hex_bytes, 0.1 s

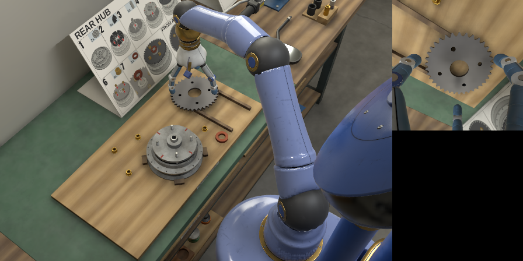R 0 1078 987, 8 99 -6, -81 10 58, 130, tips 0 -73 147, 64 36 147, -63 36 147. Camera 1157, 0 80 60, 100 0 0

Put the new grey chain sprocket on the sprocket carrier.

80080A85980080080014D800800800800800800800800800
